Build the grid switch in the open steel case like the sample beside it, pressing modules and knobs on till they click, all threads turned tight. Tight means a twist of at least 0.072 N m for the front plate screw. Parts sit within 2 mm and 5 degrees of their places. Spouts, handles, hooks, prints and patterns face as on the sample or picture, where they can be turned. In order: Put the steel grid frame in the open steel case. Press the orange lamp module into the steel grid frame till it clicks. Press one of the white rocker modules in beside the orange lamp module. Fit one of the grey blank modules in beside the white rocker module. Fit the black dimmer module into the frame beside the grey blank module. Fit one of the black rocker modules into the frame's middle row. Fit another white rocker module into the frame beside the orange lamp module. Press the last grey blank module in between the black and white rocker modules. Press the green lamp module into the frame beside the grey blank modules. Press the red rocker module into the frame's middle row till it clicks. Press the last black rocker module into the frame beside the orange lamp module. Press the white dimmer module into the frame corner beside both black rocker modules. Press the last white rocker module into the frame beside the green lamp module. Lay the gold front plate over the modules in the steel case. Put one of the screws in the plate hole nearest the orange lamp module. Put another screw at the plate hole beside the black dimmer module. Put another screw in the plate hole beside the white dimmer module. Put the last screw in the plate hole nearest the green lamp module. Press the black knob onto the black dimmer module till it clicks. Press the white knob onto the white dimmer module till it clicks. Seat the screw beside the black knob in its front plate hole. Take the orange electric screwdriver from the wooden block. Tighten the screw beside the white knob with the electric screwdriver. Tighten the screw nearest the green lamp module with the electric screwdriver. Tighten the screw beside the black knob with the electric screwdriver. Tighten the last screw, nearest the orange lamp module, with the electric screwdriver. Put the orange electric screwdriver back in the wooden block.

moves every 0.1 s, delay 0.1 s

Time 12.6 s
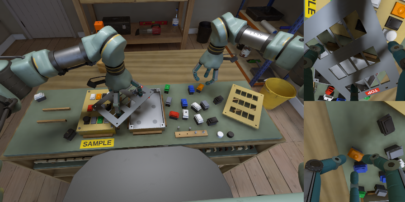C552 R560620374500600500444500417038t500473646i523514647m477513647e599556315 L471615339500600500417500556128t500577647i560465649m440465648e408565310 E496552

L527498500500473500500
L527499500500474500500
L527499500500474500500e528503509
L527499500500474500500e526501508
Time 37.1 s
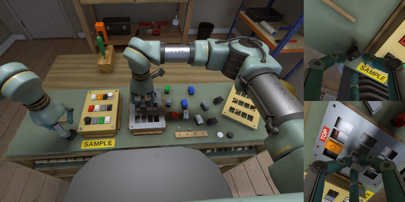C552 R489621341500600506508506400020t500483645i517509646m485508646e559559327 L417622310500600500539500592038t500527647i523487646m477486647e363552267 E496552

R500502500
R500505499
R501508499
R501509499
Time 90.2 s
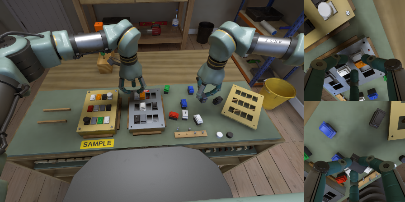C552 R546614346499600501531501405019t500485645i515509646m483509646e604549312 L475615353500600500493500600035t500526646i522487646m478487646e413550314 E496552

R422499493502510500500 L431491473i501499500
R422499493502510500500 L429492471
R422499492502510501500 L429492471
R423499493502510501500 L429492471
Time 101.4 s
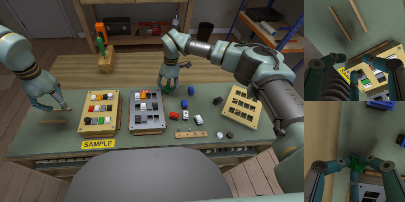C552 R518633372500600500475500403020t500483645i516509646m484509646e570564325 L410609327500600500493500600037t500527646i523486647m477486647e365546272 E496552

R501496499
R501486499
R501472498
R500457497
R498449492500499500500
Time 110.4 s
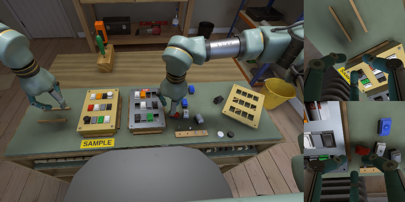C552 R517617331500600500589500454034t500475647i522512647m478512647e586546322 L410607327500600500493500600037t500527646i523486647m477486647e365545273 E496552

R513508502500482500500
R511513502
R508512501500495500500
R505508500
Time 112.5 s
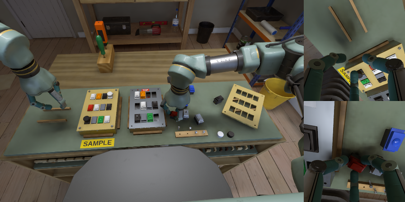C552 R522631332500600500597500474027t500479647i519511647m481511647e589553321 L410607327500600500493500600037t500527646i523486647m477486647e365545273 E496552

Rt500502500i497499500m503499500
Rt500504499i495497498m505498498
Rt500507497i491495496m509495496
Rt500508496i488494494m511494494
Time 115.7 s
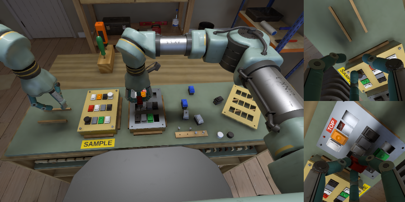C552 R484616340500600505511505401019t500484645i516508646m484509646e554554328 L411608327500600500493500600037t500527646i523486647m477486647e366545273 E496552

R497516500
hold
hold
R501500499
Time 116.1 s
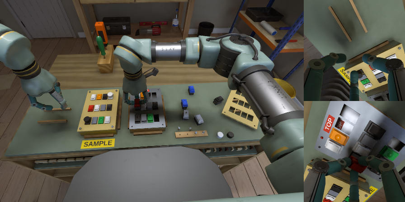C552 R483621341500600506507506400019t500484645i516508646m484509646e553557327 L411608327500600500493500600037t500527646i523486647m477486647e366545273 E496552

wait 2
R501499500
R501499501
R501500501
hold
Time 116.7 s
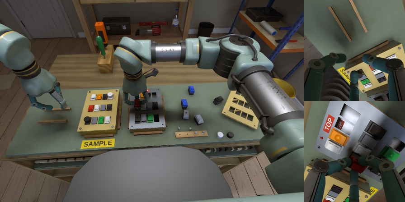C552 R483621341499600506507506400019t500484645i516508646m484509646e553557328 L411608327500600500493500600037t500527646i523486647m477486647e366545273 E496552

R501502499
R501504499
R501506499
R501507499
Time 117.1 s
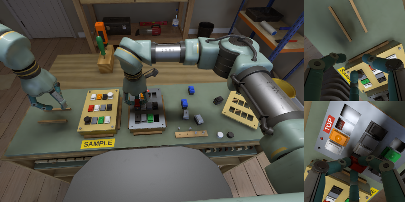C552 R483622341499600506507506400019t500484645i516508646m484509646e553558327 L411608327500600500493500600037t500527646i523486647m477486647e366545273 E496552

R501505499499500500500
hold
hold
hold
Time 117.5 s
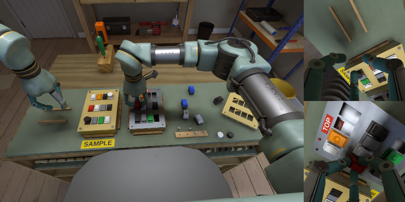C552 R483624341500600505507505400019t500484645i516508646m484508646e552559327 L411608327500600500493500600037t500527646i523486647m477486647e366545273 E496552

R501500498t500504498i491497496m509497496
Rt500501500i497499499m503499499
Rt500499500i501500500m499500500
R501498499t500498500i502501500m498501500
Rt500497500i503502500m497502500
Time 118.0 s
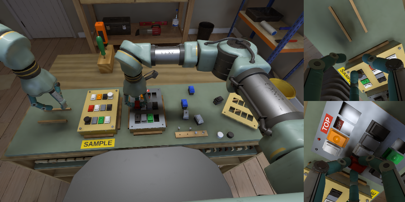C552 R483624341499600505507505400021t500483646i517508646m482509647e552559327 L411608327500600500493500600037t500527646i523486647m477486647e366545273 E496552

Rt500496500i504503500m497503500
Rt500494500i505504500m497503500
R501498499t500495501i505504501
R501493499i504504501
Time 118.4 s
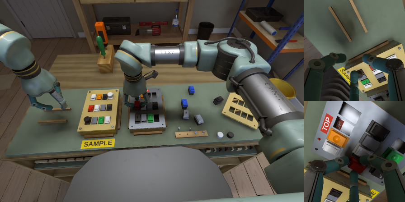C552 R483624341500600505507505400031t500477646i521511646m479512646e552559327 L411608327500600500493500600037t500527646i523486647m477486647e366545273 E496552

R501488499i503503501
R501484499
R501483499t500504500i497498500m504498500
R501486499498499500500t500505500
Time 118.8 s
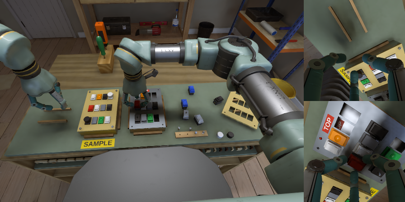C552 R483621341500600505507505400035t500475647i524514647m478512647e552558327 L411608327500600500493500600037t500527646i523486647m477486647e366545273 E496552

R501490498495499500500t500505500i496497500m504498500
Rt500505500i496497500m504498500
R501497497496500500500t500505500i496498500m504498500
R501498496t500505500i496498500m504498500
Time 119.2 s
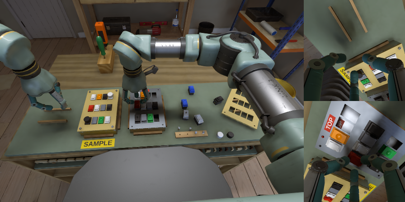C552 R483618341500600501508501400023t500482647i519511647m483509647e552555328 L411608327500600500493500600037t500527646i523486647m477486647e366545273 E496552

R501499495t500505500i496498500m504498500
R501500496t500505500i496497500m504497500
R502501497t500505500i495497500m504497500
R502505499t500505500i495497500m505497500
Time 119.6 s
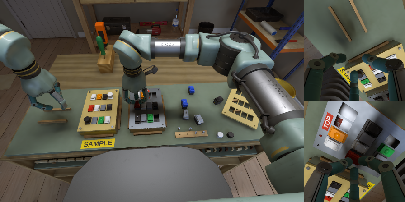C552 R483618340500600500508500400013t500488647i515508647m487507647e552556328 L411608327500600500493500600037t500527646i523486647m477486647e366545273 E496552

R502508499t500505500i495497500m505498500
R501512499t500505500i495497500m505498500
R501513499i495497500m505497500
R501515499t500502498i497499498m503498498
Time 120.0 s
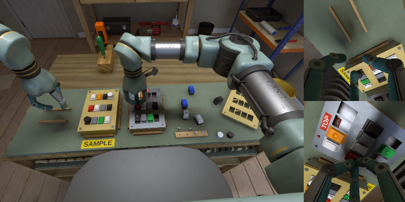C552 R483620340500600500508500400002t500494647i510505648m492505647e552557328 L411608327500600500493500600037t500527646i523486647m477487647e366545273 E496552

R501516499t500505496i493496495m506495495
R501517499t500508495i490494493m509493493
R501518499i488494493m510493494
R501517498i488494493
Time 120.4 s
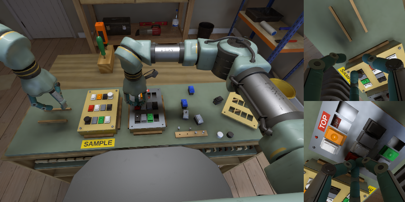C552 R483624341500600500508500400000t500495645i510505647m494505646e552560328 L410608327500600500493500600037t500527646i523486647m477486647e366545273 E496552

Rt500507497
hold
hold
R501505499
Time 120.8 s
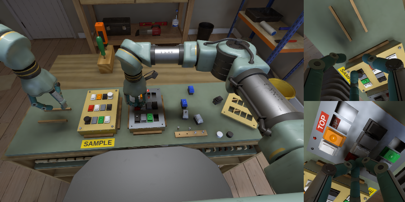C552 R482624341499600501508501400000t500496645i510505647m495505645e552560328 L410608328500600500493500600037t500527646i523486647m477486647e365546274 E496552

R501497498
R501489498t500500498i494497495m503496497
R502483498500501499500t500487501i505504499m491503500
R511478500500504500500t500479501i514508500m483508501
R524479501500508500500t500481502i515509502m484508502
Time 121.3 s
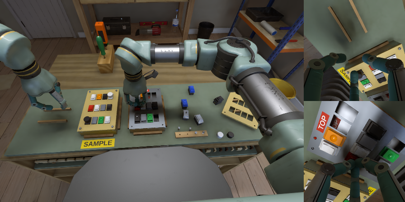C552 R483622340500600500508500400007t500488646i510506645m491506645e553557327 L411608327500600500493500600037t500527646i523486647m477486647e366545272 E496552

R542485504500515500500i510506501m489506501
R556492507500520500500t500496500
R566496509500524500500e559506492
R571498510500525500500
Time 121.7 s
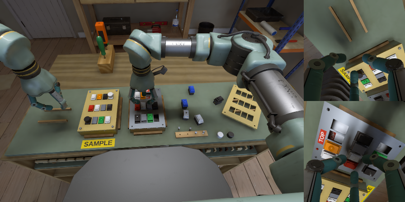C552 R495617342500600500493500400037t500473647i523513646m477513646e566556327 L411608327500600500493500600037t500527646i523486647m477486647e366545273 E496552

R573499509500526500500
R573499509500526500500
R573498509500527500500
R573499508500527500500
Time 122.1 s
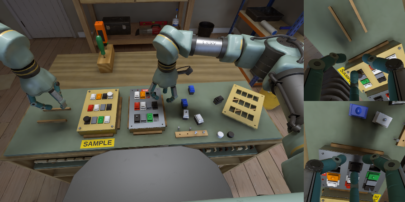C552 R516617345500600500466500406038t500473647i523513646m477514646e585557322 L410607327500600500493500600037t500527646i523486647m477486647e365545272 E496552

R574499509500527500500
R574499509500526500500
R574499509500526500500
R573499509500526500500
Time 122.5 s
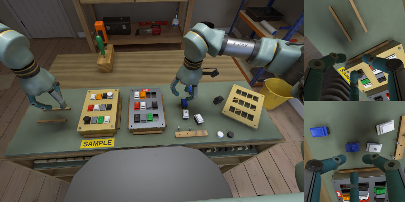C552 R538617349500600500441500419038t500473647i523513646m477514646e602557313 L410607327500600500493500600037t500527646i523486647m477486647e365545272 E496552

R573499509500526499500
R573499509500526499500
R572499509500526499500
R568501508500525500500
